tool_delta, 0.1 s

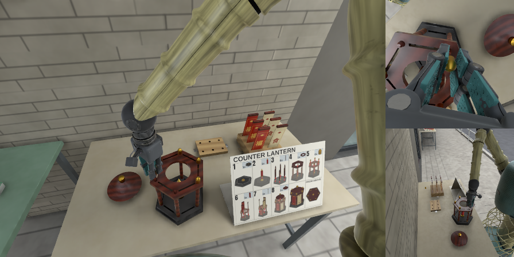R -136 485 352, 0 100 0, -77 0 63, 14. Base. Head -3 40. Camera 759, 0 65 76, 100 0 0

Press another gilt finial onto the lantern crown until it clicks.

R501500519500500499486 B500500500
